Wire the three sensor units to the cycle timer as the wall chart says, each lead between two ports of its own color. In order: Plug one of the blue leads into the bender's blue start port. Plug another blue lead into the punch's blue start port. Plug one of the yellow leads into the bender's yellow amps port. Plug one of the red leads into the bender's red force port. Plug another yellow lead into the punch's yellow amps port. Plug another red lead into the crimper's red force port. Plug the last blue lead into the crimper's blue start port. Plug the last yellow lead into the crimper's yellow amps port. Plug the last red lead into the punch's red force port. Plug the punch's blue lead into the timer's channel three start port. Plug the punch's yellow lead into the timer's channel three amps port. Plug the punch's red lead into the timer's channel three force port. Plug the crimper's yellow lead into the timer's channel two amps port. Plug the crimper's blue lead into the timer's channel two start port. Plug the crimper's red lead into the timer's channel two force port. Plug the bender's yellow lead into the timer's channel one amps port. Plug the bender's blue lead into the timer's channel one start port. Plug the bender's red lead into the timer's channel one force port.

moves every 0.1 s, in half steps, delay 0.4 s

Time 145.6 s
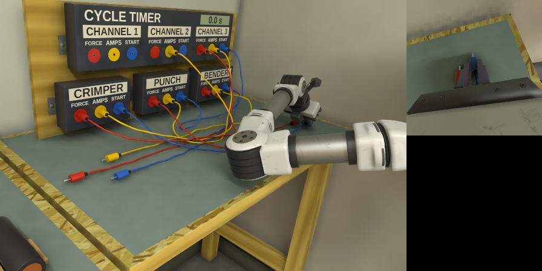C522 R605583524550565558576500435015e538570412

R483394504500466500500
R476396503502464501500
R463406502500464500500
R450416499500464500500e498440496
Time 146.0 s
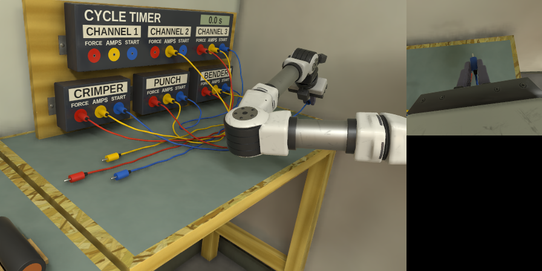C522 R603563525538565566586500450015e535558414

R436432494500464500500
R424444492502462501500
R410460490502462501500
R399474488500464500500
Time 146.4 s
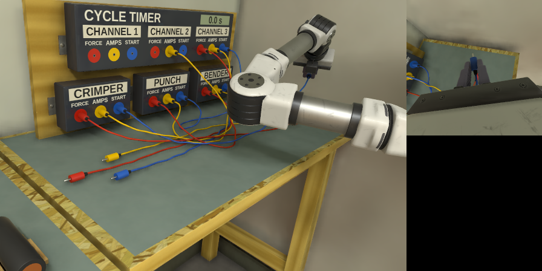C522 R597542525520565573597500474015e535541417

R390486486500466500500
R388494485500466500500
R388496485500466500500
R387498483499466502500
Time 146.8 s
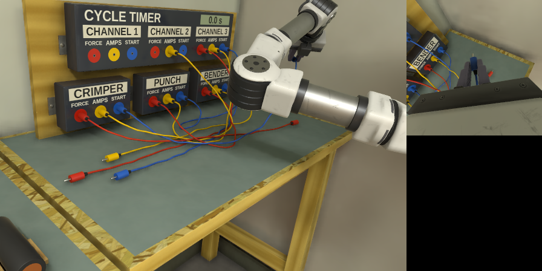C522 R580531523499564576600500501015e534531412

R387498483499466502500
R388498482500466503500e497498479
R388496482500466503500
R387496481500466500500
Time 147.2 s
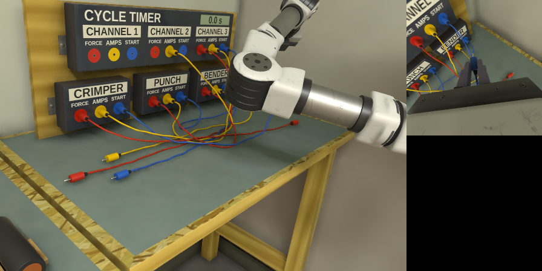C522 R556529520480565574596500526015e532529403

R388496482500466500500
R391502485500466503500
R402514499500468503500
R417524515500470500500
